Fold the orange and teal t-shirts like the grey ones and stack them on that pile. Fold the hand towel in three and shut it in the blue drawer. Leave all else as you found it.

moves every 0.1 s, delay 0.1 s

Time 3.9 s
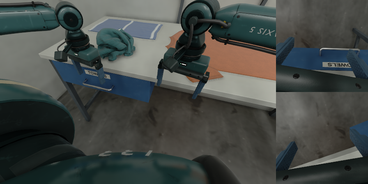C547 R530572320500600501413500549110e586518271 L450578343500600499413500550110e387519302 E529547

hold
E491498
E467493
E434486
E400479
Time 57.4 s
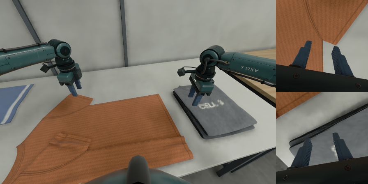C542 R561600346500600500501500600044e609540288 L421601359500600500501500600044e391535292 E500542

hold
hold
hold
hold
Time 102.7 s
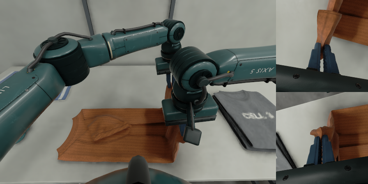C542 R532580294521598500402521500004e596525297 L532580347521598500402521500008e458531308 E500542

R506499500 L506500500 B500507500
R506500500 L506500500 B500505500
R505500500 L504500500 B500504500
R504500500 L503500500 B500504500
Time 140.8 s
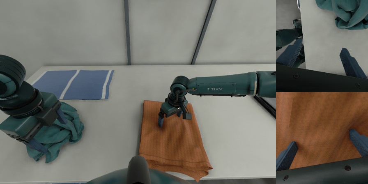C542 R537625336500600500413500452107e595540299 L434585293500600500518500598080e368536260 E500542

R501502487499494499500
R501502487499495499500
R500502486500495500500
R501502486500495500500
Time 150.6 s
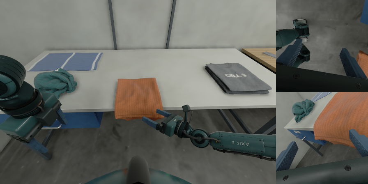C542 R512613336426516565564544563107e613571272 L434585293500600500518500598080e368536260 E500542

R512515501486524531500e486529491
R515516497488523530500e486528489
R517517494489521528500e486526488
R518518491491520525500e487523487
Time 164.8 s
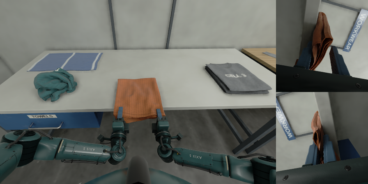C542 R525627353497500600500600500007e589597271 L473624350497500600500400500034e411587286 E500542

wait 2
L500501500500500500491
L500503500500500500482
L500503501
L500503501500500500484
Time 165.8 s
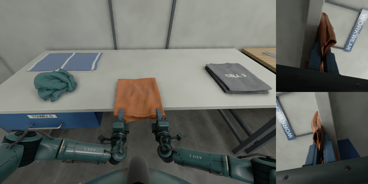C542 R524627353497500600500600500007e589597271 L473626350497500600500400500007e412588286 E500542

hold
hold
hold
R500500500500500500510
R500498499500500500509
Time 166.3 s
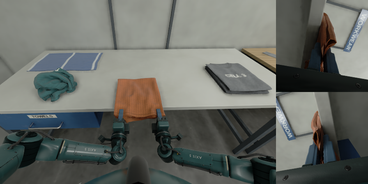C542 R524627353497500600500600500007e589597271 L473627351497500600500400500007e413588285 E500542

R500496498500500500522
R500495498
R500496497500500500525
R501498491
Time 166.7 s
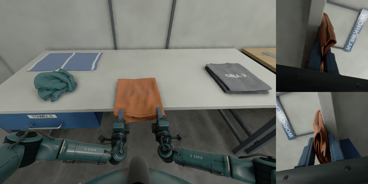C542 R524625352496500600500600500031e590596270 L473627351497500600500400500007e413588285 E500542

R501499484500500500516
R501500481
R501499481500500500509
R501500481
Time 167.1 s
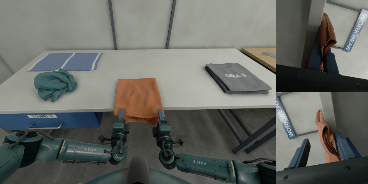C542 R525625346496500600500600500056e592597268 L473627351497500600500400500007e412588285 E500542

R501501483501500500512
R500506489504500500500
R500511496507500501516
R500513499508500501500e489506502
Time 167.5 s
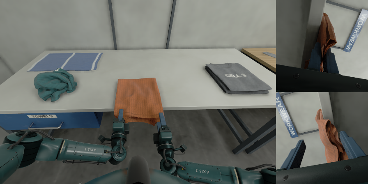C542 R525626340496496600500600504076e593598264 L473627351497500600500400500007e412588285 E500542

R500514498509500500517
R500513499509500500500
R500514498508500500516
R500514499508500500500
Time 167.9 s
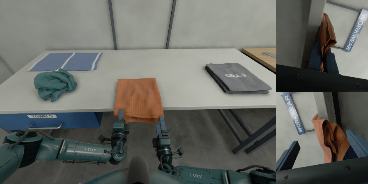C542 R525632339496483599499599517102e588601264 L473627351497500600500400500007e412588285 E500542

R500513499508501501500
R500508499505501501500
hold
hold
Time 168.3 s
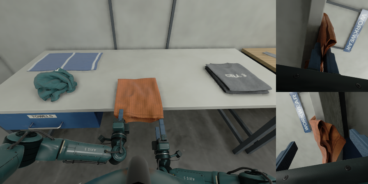C542 R525636339497474597499597526109e582604264 L473627351497500600500400500007e413588285 E500542

hold
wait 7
R498510503505500500500
R496517507509500500500
R496510512507500500500
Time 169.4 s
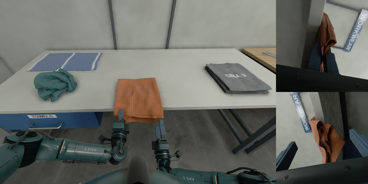C542 R525638339497472596499596528109e579605264 L473627351497500600500400500007e412588286 E500542

R498498517
R499493520
R499493520
R499493520
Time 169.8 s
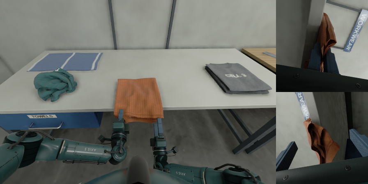C542 R524639346497466594499594534109e572606267 L473627351497500600500400500007e412588285 E500542

R499492520
R500492520
R500493518500499500495
R500492511
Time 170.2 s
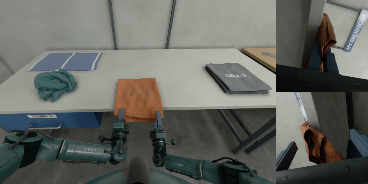C542 R523636354497466594499594534109e570604271 L473627351497500600500400500007e412588285 E500542

R500491503499500500495
R500491500
R500491499500500500494
R500493497500500500500
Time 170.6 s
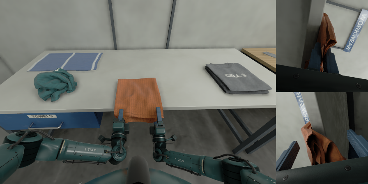C542 R523632357497466594499594533100e572603272 L473627351497500600500400500007e412588285 E500542

R500494494499500500493
R500495492498500500500
R501496493497500500494
R500497494496500500500
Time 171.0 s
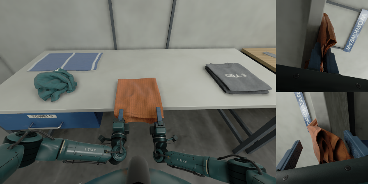C542 R523629355497468595499595532087e576602271 L473627351497500600500400500007e413588285 E500542

R500496495496500500494e510496500
R500496495496500500500
R500495496496500499491
R500496497495500499500
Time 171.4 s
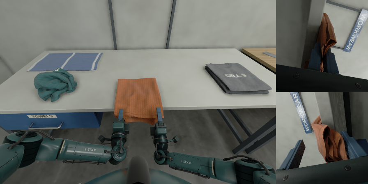C542 R523628353497474596499597526075e581601271 L473627351497500600500400500007e413588285 E500542

R500496499493500500489
R501496499493500500500
R500496499493500500488
R500497501492500500500
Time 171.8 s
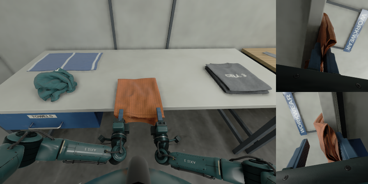C542 R524626352497483598499599517055e585599270 L473627351497500600500400500007e412588285 E500542

R500497502491499500487
R500497502491499499500
R499497502492500499500
R500498502495500500500
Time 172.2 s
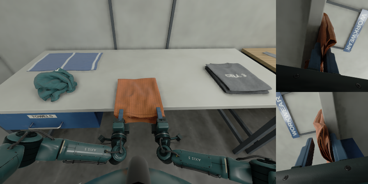C542 R524625352496496600500600504034e589598270 L473627351497500600500400500007e412588285 E500542

hold
hold
hold
hold
R500501500500500500491
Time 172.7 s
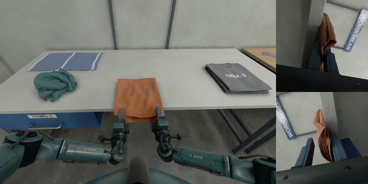C542 R524625353496500600500600500034e590597270 L473627351497500600500400500007e413588285 E500542

R500502500500500500483
R500503499
R500503499500500500487
R500503500
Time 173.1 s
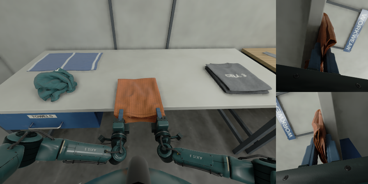C542 R524625352496500600500600500012e589597270 L473627351497500600500400500007e412588285 E500542

R500503501500500500495
R500503500500500500495
R500502500
R500501500
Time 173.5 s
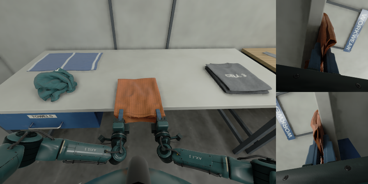C542 R524627353496500600500600500007e589597270 L473627351497500600500400500007e412588285 E500542

hold
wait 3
R500494502494500500500 L500494502494500500500
R500487504489500500500 L500487505488500500500
R500483505487500499500 L499483506486500500500
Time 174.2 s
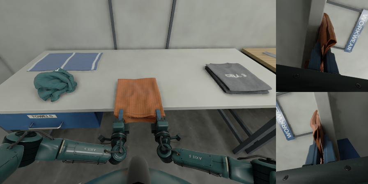C542 R524626353496504600500600496007e590597270 L473626351497503600499400503007e411587286 E500542

R500484505486500499500 L499485505486500501500
R500484505486500500500e508486513 L499485505486500501500
R500484505485500500500 L499484505485500500500e492481509
R499481507485500499500 L499481507485500500500e493478510
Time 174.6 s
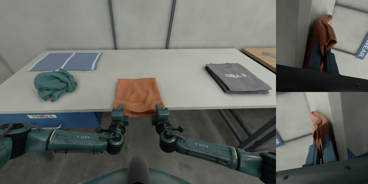C542 R524619355497524597500597476007e594592274 L473619353497524597499403524007e406580288 E500542

R499479509485499499500 L499479509485499500500e494478510
R499478509484499499500 L499479510484499500500e496478511
R500478509484500500500 L499478510484500500500
R499477509484500500500 L499477509484500500500
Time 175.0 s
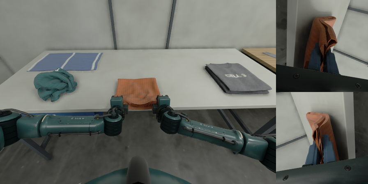C542 R524610359497545589502589455007e595584281 L473610357497545589498411545007e404571293 E500542

R499477508483500499500 L499478509483500500500
R500477508483500499500 L499478509483500500500
R500477509484500499500 L499477509484499500500
R499476509485500500500 L499476508485499500500
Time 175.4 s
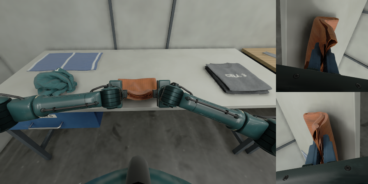C542 R523600362498565576502576435007e592575290 L473600361498565576498424565007e403561297 E500542

R499475508486500500500 L499476508486500500500
R500475508486500499500 L500475509486500500500
R500475509486500499500 L500475508486500500500
R500474509487500500500 L500474508486500500500
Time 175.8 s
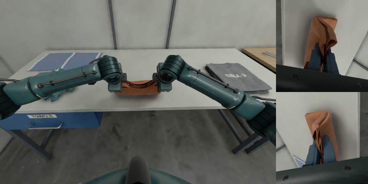C542 R523589366498579561503561421007e587567297 L473589364498579561497439579007e407553301 E500542

R499473508487500500500 L499474508486500500500
R499473508486500499500 L499474508486499500500
R500474508487500499500 L499474508487499500500
R500473506489500500500 L499473505488499500500e517478507
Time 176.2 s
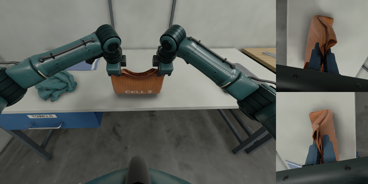C542 R523578370499590543503543410007e579557304 L473578368499590544497456590007e413545305 E500542

R500472503490500500500 L500472502490500500500
R500471502490500499500 L500471501491500500500
R500471502491500499500e485468506 L499471502491500500500
R500471502491500499500 L499471502491499501500
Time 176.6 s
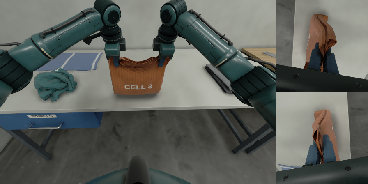C542 R523566372499596528503528404007e571546308 L473566370499596529497471596007e420536307 E500542

R500471501491500499500 L500471501491499501500
R500473498493500500500e491466499 L500472497493500500500
R500474494496500500500e499468497 L499474494495500500500e508478498
R502474492497500500500e499473497 L500475492497500500500e503476496
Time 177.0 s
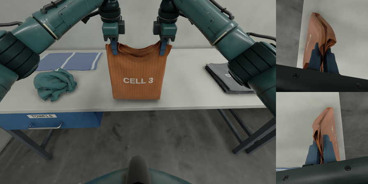C542 R523554372499599516504516401007e565532309 L473553370500599517497483599007e428527308 E500542

R500475492497500500500e496476497 L500475492497500500500e504476495
R500475493497500500500e494476496 L500475492497500500500e505477495
R500477493497500500500e493478495 L500477492497499500500e506479496
R501486495497500500500e495486497 L500486495e505487496
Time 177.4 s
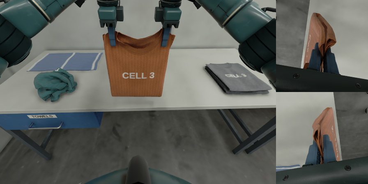C542 R523543369499599512503512401007e564521308 L473543367500599512497488599007e430517306 E500542

R501495498 L500495499499500500500
R500500500
hold
hold
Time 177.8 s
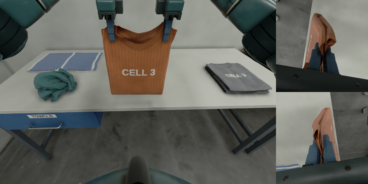C542 R523539367499600510503510401007e562517307 L473539365500599511497489599007e431514305 E500542

hold
hold
hold
hold
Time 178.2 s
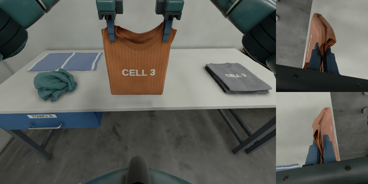C542 R523539367499599510503510401007e562517307 L473539365500599511497489599007e431514305 E500542

hold
hold
hold
hold
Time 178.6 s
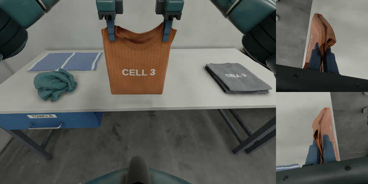C542 R523539367499599510503510401007e562517307 L473539366500599511497489599007e431514305 E500542

hold
hold
hold
hold
B501497500
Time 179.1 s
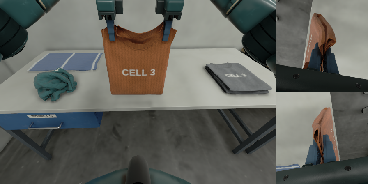C542 R523539367499599510503510401007e562517307 L473539366500599511497489599007e431514305 E500542

B502493500
B503489501
B503485501
B504482501
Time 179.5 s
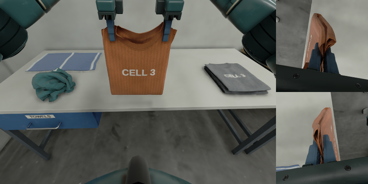C542 R523539367499599510503510401007e562517307 L473539366500599511497489599007e431514305 E500542

L500499499 B505479501
B505476501
B506473501
B506470501
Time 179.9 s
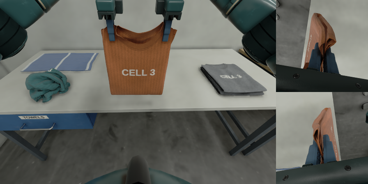C542 R523539367499599510503510401007e561517306 L473539365500599511497489599007e430514305 E500542

B507468502
B507466502
B508464502
B508463502
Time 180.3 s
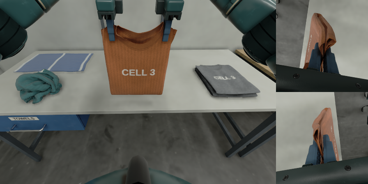C542 R523539367499599510503510401007e561517306 L473539365500599511497489599007e429514305 E500542

B508462502
B508461502
B509461502
B509461502
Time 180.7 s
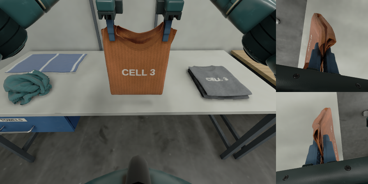C542 R523539367499599510503510401007e560517306 L473539365500599511497489599007e429514305 E500542

B508462501
B508462501
B508463502
B508464502
